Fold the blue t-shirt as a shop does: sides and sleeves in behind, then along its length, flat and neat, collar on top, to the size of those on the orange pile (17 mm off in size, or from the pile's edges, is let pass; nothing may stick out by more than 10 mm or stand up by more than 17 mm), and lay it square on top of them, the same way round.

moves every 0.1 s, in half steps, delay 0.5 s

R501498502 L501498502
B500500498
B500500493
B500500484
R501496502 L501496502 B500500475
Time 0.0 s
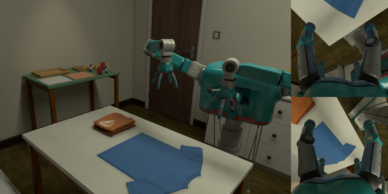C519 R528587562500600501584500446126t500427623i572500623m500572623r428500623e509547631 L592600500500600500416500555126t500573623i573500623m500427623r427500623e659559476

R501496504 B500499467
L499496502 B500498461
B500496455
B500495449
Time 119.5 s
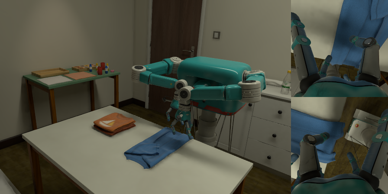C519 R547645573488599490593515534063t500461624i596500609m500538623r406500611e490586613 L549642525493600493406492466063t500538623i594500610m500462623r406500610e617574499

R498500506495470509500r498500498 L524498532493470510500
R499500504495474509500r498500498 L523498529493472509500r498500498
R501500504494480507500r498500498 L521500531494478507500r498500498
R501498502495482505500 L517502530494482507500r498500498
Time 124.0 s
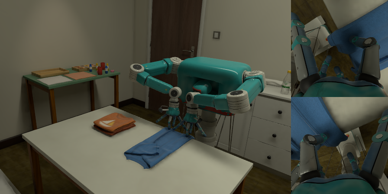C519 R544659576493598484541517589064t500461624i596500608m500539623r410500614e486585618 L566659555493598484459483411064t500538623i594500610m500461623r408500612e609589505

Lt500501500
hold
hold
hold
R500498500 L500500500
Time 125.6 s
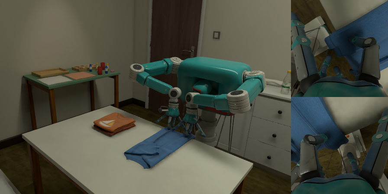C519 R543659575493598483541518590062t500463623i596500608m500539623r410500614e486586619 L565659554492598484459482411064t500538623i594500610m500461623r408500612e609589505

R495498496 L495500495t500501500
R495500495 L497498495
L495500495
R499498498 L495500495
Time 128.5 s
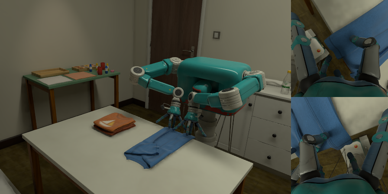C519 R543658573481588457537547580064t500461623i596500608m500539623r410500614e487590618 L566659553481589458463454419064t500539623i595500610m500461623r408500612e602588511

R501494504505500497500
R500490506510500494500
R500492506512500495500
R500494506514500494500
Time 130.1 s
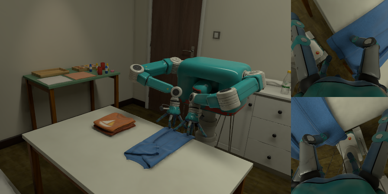C519 R544658577490597477540526588064t500461623i596500608m500539623r410500614e486586619 L567660553479587455464450421064t500539623i595500610m500461623r408500612e600589513

hold
R500500500
R500502500
R500504500
hold
R500502500
hold
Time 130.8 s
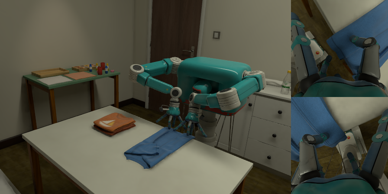C519 R544659577490597479541523588064t500461623i596500608m500539623r410500614e486586619 L567660553479587455464450421064t500539623i595500610m500461623r408500612e600589513

Rt500500501
R501502502
hold
R501504502502500499500t500499501
R500504500
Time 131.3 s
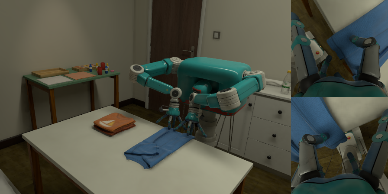C519 R544660576490597478541524588063t500462623i596500608m500539623r410500614e486587619 L567660553479587455464450421064t500539623i595500610m500461623r408500612e600589513

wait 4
R500502500
R498502499
R497502497
R497502497t500498500
R495502496
R495502496
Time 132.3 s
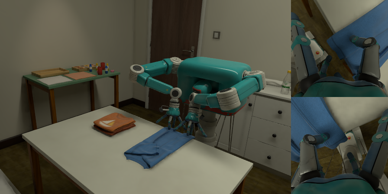C519 R544660576490597478541524588063t500462623i596500608m500539623r410500614e486587619 L567660553479587455464450421064t500539623i595500610m500461623r408500612e600589513

R495502496
R493500496
R493500494
R495502495
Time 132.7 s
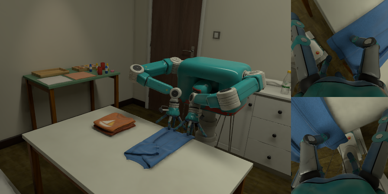C519 R543660576491597478540524588063t500462623i596500608m500539623r410500614e486587619 L567660553479587455464450421064t500539623i595500610m500461623r408500612e600589513

R497500497
R496500499
hold
Rt500499501
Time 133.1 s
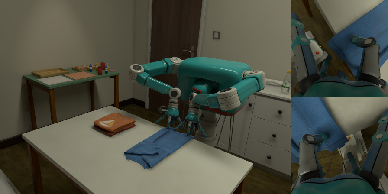C519 R542660575491597479540523588064t500461623i596500608m500539623r410500614e485586619 L567660553479587455464450421064t500539623i595500610m500461623r408500612e600589513

hold
hold
R501494502498500501500
R503492505495500503500
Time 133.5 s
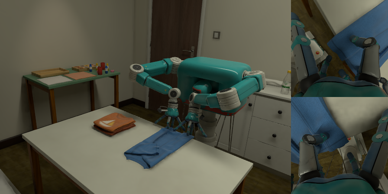C519 R541660574491597479540523588064t500461623i596500608m500539623r410500614e485586619 L567660553479587455464450421064t500539623i595500610m500461623r408500612e600589513

R503490505495500503500
R503490505495500503500t500501500
R503492503493500504500
R503496503490500506500t500501499
R503500503488500505500
R504500501486500506500
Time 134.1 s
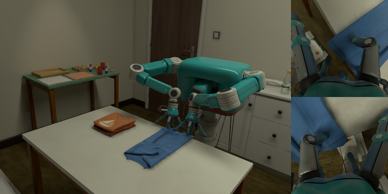C519 R541659574490597477540526588065t500460624i596500608m500539623r410500614e485586620 L567660553479587455464450421064t500539623i595500610m500461623r408500612e600589513

R506502502486500506500
R506504500486500506500
R507506498485500508500
R506506500486500506500
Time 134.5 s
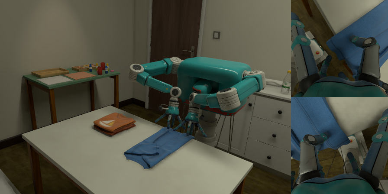C519 R542658575487595471539532586064t500461624i596500608m500539623r410500614e485586619 L567660553479587455464450421064t500539623i595500610m500461623r408500612e600589513

R504504501491500504500
hold
hold
Rt500504500m500495500r494500495 L501498502502500499500t500496500i502500498m500505500
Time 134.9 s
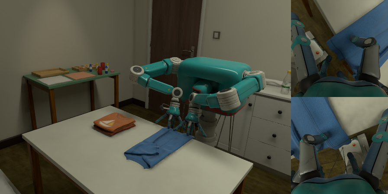C519 R542659574482591461538543582064t500461623i596500608m500539623r410500614e486590619 L567660553479587455464450421064t500539623i595500610m500461623r408500612e600589513

R501496502502500499500t500505500 Lt500495500
Rm500495500 L500498500502500499500t500495500m500505500
R501496502504500499500t500505500m500494500r497500497 L500498500504500499500t500495500i502500498m500506500
R501498504505500497500t500505500 L499498502504500499500t500499499m500502499
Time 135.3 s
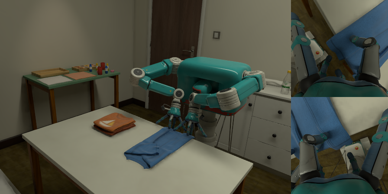C519 R543660574479587455536549579064t500461623i596500608m500539623r410500614e487593618 L567660553479587455464450421064t500539623i595500610m500461623r408500612e600589513

R501496502505500497500t500503500i499500501m500495499 L501498502505500497500t500494499i501500499m500508498r497500497
R501496504505500497500t500507498i496500503m500488497r501500500 L499498502505500497500t500497500i502500498m500502500r496500496
R503496503504500499500t500502500i499500500m500496499r497500498 L500498500504500499500t500495499i502500498m500507498r497500497
R503498505504500499500t500500501i501500499m500502501 L502498501504500499500t500500501m500499501r496500496
